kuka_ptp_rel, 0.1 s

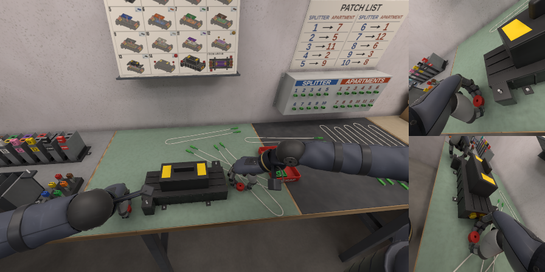R joints 90 85 -108 129 76 -40 5, 411 -270 19, 0 0 -100, 74 67 0, 23, tips 14 26 124, 24 65 126, 6 65 125, -9 41 66, -21 39 60. L joints 77 40 -94 128 38 -88 93, 460 106 18, 0 0 -100, -100 -4 0, 24, tips 15 -28 124, 23 -68 125, 6 -67 125, -10 -40 66, -21 -39 59. Torso joints 646. Base. Head -20 39. Camera 130 -30 519, 73 -27 -62, -35 -94 0

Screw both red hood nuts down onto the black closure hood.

R: PTP_REL {A1 0.01, A2 -0.02, A3 0.01, A4 0.03, A5 -0.05, A6 -0.03, A7 0.07}
R: GRIP(6.4)
R: SET_thumb({thumb_x 0.9, thumb_y 6.6, thumb_z -2.0})
R: SET_index({index_x -0.9, index_y -3.1, index_z -0.8})
R: SET_middle({middle_x 0.0, middle_y -4.1, middle_z -0.6})
R: SET_ring({ring_x -1.0, ring_y -0.1, ring_z -3.0})
R: SET_little({little_x 0.0, little_y 0.0, little_z -2.0})
L: PTP_REL {A1 -0.13, A2 0.02, A3 -0.07, A4 -0.04, A5 -0.17, A6 0.09, A7 0.02}
L: GRIP(4.4)
L: SET_thumb({thumb_x 1.1, thumb_y -4.1, thumb_z -1.5})
L: SET_index({index_x -0.5, index_y 3.7, index_z -0.2})
L: SET_middle({middle_x 0.0, middle_y 2.7, middle_z -1.3})
